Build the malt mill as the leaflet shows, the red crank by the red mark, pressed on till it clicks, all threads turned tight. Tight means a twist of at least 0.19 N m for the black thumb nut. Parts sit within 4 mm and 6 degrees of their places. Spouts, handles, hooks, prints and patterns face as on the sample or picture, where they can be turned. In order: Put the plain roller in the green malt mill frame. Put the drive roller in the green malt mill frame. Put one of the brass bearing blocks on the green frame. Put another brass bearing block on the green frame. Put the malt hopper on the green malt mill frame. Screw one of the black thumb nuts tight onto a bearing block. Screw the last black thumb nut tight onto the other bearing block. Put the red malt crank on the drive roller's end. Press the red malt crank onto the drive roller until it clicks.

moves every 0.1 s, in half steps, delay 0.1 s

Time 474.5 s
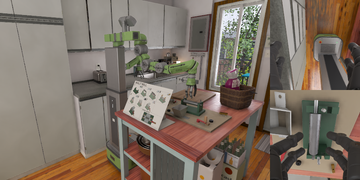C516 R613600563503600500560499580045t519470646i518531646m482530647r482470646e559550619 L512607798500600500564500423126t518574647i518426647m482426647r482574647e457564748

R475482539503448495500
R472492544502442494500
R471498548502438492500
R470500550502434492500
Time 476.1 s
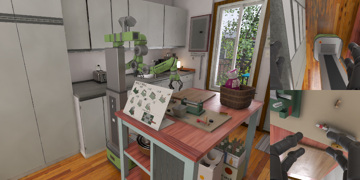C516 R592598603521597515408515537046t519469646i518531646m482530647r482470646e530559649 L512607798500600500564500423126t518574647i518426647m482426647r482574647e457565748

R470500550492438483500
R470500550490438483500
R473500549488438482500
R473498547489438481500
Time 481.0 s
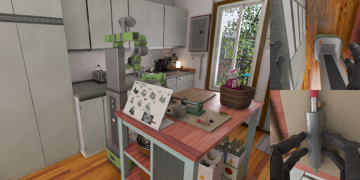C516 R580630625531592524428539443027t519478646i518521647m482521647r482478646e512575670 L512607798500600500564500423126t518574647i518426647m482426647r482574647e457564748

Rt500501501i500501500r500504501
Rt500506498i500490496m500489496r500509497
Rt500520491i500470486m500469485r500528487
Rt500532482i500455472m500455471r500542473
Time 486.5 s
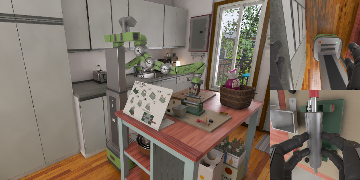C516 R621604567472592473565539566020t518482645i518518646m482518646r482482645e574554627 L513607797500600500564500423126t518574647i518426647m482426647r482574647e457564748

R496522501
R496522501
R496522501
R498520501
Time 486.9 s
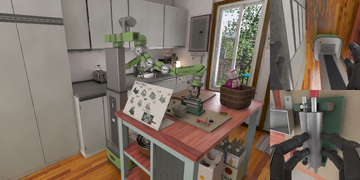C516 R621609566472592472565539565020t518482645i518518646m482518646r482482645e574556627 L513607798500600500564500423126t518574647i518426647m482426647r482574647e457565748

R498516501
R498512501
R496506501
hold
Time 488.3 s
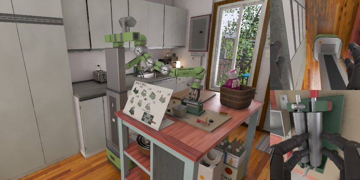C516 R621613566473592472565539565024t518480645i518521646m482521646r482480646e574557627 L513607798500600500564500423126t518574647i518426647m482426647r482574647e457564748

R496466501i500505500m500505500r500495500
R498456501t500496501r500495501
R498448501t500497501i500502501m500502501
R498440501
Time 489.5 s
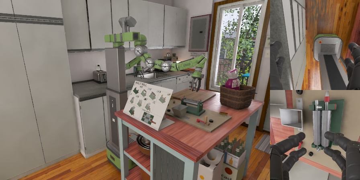C516 R621591567473592472565539566037t518474646i518526647m482526646r482473646e575548626 L513607798500600500564500423126t518574647i518426647m482426647r482574647e457564748

hold
B499500500
B493499500
B481497499
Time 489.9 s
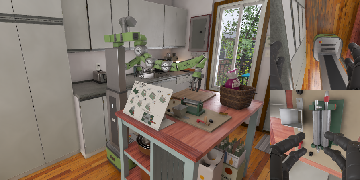C516 R621591567473592472565539566037t518474646i518526647m482527646r482473646e575548626 L512607798500600500564500423126t518574647i518426647m482426647r482574647e457564748

B467495498
B455494498
B445493498
B439492497
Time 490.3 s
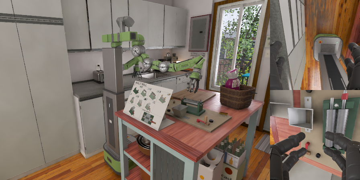C516 R611591555472592472565539565037t518474646i518526647m482527646r482473646e566548616 L503607787499600500563500423126t518574647i518426647m482426647r482574647e449564738

B438492497
B441492497
R506498510500500500500 B446493498
R504498509 B455494498
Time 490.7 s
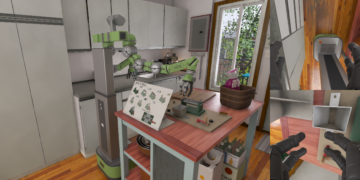C516 R588591532473592473566538565037t518474646i518526647m482527646r482473646e544548593 L483606764500600500563500422126t518574647i518426647m482426647r482574647e428564716

B466495498
B479497499
hold
hold
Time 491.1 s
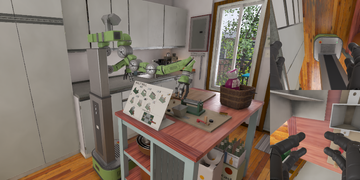C516 R581591524473593474566538565037t518474646i518526647m482527646r482473646e537548585 L476606756500600501562500422126t518574647i518426647m482426647r482574647e422565709

hold
hold
hold
R491498494
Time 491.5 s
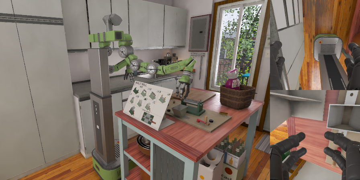C516 R583591526472592473566539564037t518474646i518526647m482527646r482473646e537548585 L478607759500600500562500422126t518574647i518426647m482426647r482574647e422564709

hold
hold
hold
hold
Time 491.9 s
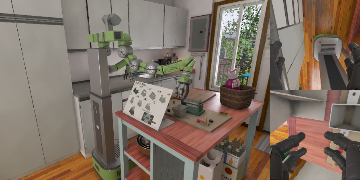C516 R581591524472592473566538565037t518474646i518526647m482527646r482473646e537548585 L477607757500600500562500422126t518574647i518426647m482426647r482574647e421564709

R499502518i500498500m500499500r500501500
R500506533502500499500t500503500i500494499m500495499r500505499
R499514560505498495500t500515495i500478492m500479493r500522493
R501518585506498493500t500502500i500496499m500497500r500504500
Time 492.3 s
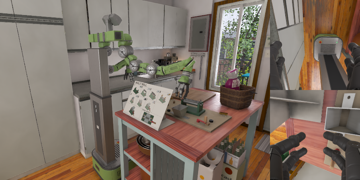C516 R583592532474593474566536565024t518479645i518519645m482520645r482480645e536551589 L478607758500600500562500422126t518574647i518426647m482426647r482574647e422564709

R502526604508498494500i500505502m500504502r500496502
R504526611508498494500i500511504
R504528613508498492500
R504528613508498492500
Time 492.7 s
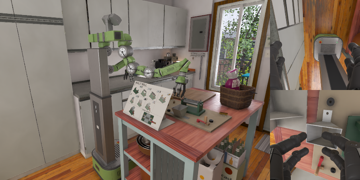C516 R584598554480595478567530568030t518477646i518523647m482523647r482477647e530560601 L478607758500600500562500422126t518574647i518426647m482426647r482574647e422564709

R504528613510498494500
R504528613510500494500
R504528611510500492500
R504528611510498492500
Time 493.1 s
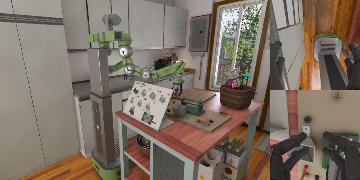C516 R585604578485598484567522570031t518476646i518523647m482523647r482477647e525565611 L478607758500600500562500422126t518574647i518426647m482426647r482574647e422564709

R506526613510498494500
R506528613508498494500
R504526611508498492500
R504528611510498492500
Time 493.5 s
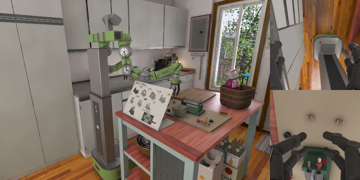C516 R587610601490599489567515573031t518476646i518523647m482523647r482477647e521571620 L478607758500600500562500422126t518574647i518426647m482426647r482574647e422564709

R505526609510498492500
R504528611508498492500
R504528611508498492500
R505526609510498492500
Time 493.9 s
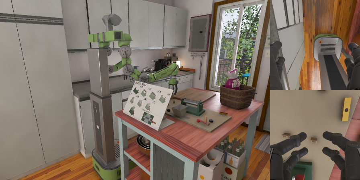C516 R589616622495600494567508574031t518476646i518523647m482523647r482477647e519576625 L478607758500600500562500422126t518574647i518426647m482426647r482574647e422564709

R504522596510498494500
R502518581508498494500
R502512556505498495500
R500506533
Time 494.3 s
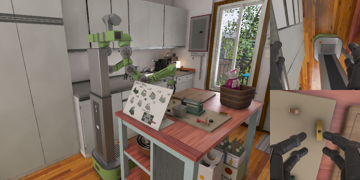C516 R590621642499600499566501575031t518476646i518523647m482523647r482477647e518583632 L478607758500600500562500422126t518574647i518426647m482426647r482574647e421564709

R498502514
R497500503e487470501
Re488468499
Re488468497
hold
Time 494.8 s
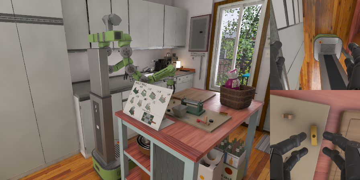C516 R590622644500600500566500575031t518476646i518523647m482523647r482477647e518583633 L477607758500600500562500422126t518574647i518426647m482426647r482574647e421564709

hold
R498504499
R497514497501500498500
R497524495
R497528495
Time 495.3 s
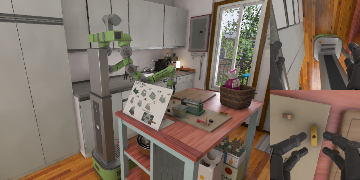C516 R590625644500600500566500576031t518476646i518523647m482523647r482477647e517584633 L477607758500600500562500422126t518574647i518426647m482426647r482574647e421564709

R497528497
R496528499
R498524499
R498518499
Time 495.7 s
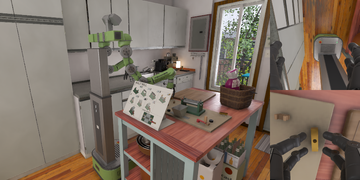C516 R590630644500600500566500575031t518476646i518523647m482523647r482477647e516586632 L478607758500600500562500422126t518574647i518426647m482426647r482574647e421564709

R496512499
R496506499
R498502499
hold
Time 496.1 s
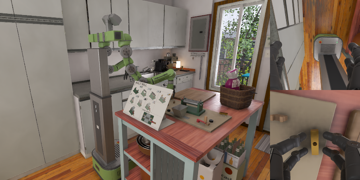C516 R590633644500600500566500575031t518476646i518523647m482523647r482477647e515586632 L477607758500600500562500422126t518574647i518426647m482426647r482574647e421564709

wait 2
Rt500504500i500495500m500495500r500505500
R496498499
Rt500504500i500495500m500495500r500506500
Rt500504501i500495500m500495500r500506500
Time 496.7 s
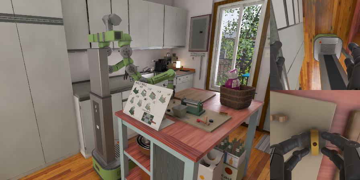C516 R590633644500600500566500575024t518480646i518520647m482520647r482481647e515586632 L478607758500600500562500422126t518574647i518426647m482426647r482574647e421564709

Rt500504500i500495500m500495500r500506500
Rt500505500i500495500m500495500r500506500
Rt500505500i500495500m500495500r500506500
Rt500505500i500494500m500499500r500501500
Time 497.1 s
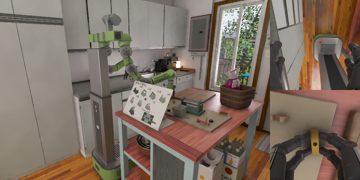C516 R590633644500600500566500575013t518485647i518514647m482515647r482486647e515587632 L477607758500600500562500422126t518574647i518426647m482426647r482574647e421564709

Rt500503498i500494497m500493497r500507497
Rt500509496i500485493m500484493r500516493
Rt500515492i500477488m500476488r500525487
R498496499t500517492i500476488m500475488r500526487
